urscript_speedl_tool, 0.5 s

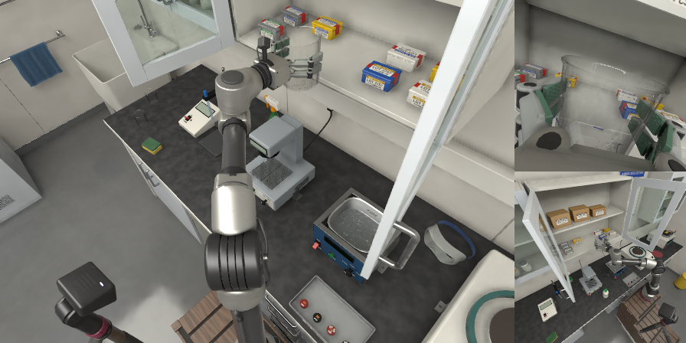R 76 490 801, 74 8 67, 68 0 -74, 106. Camera 1219, -8 77 63, 100 10 0

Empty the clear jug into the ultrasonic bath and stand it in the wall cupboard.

speedl(in_tool([-0.001, -0.002, 0.074, 0.00, 0.00, 0.00]), a=5)
rq_move(41)
